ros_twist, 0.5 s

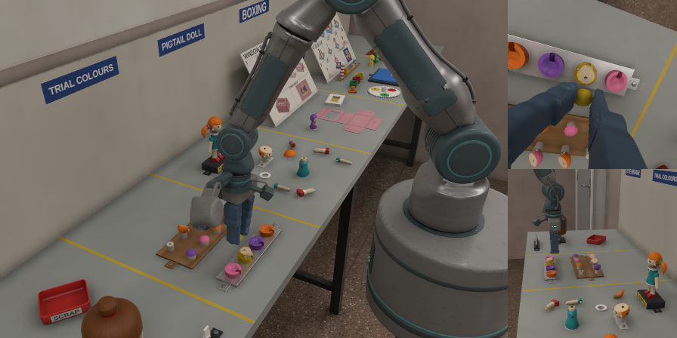R 459 198 74, 1 11 -99, 8 99 11, 21. Base. Camera 51 932 760, 37 -77 -51, -90 -43 -1

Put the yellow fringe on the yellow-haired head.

twist: {linear: {x: -0.040, y: 0.003, z: -0.029}, angular: {x: 0.01, y: -0.01, z: 0.09}}
gripper: {position: 0.018}
cmd_vel: {linear: {x: 0.000, y: 0.000}, angular: {z: 0.000}}
